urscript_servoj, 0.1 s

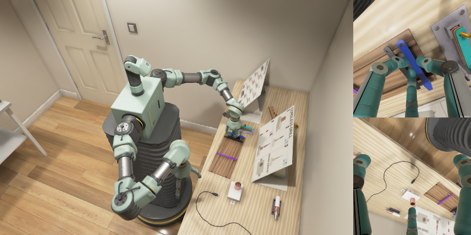R joints 100 67 -82 133 -119 124 114, 343 -302 1066, 0 0 -100, 0 100 0, 142, tips 0 -82 147, 71 41 147, -71 41 147. L joints 70 39 -86 92 -136 98 104, 518 223 834, 0 0 -100, 15 99 0, 14, tips 0 17 147, 10 -8 147, -13 -9 146. Torso joints 394. Base. Camera 560 -822 2101, -26 63 -73, 95 30 -8
servoj([1.7374, 1.1738, -1.4302, 2.3200, -2.0745, 2.1617, 1.9915]) # right
rq_move(0) # right
set_thumb([0.000, -0.082, 0.147]) # right
set_index([0.071, 0.041, 0.147]) # right
set_middle([-0.071, 0.041, 0.147]) # right
servoj([1.2283, 0.6848, -1.5024, 1.5999, -2.3712, 1.7171, 1.8237]) # left
rq_move(230) # left
set_thumb([0.000, 0.017, 0.147]) # left
set_index([0.010, -0.008, 0.147]) # left
set_middle([-0.013, -0.009, 0.146]) # left
set_torso([0.394])
set_base([0.000, 0.000, 0.0000])

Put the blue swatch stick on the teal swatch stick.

servoj([1.2965, 0.7152, -1.4968, 1.6032, -2.3357, 1.7734, 1.7813]) # left
rq_move(255) # left
set_thumb([0.000, 0.013, 0.145]) # left
set_index([0.009, -0.004, 0.145]) # left
set_middle([-0.012, -0.007, 0.145]) # left
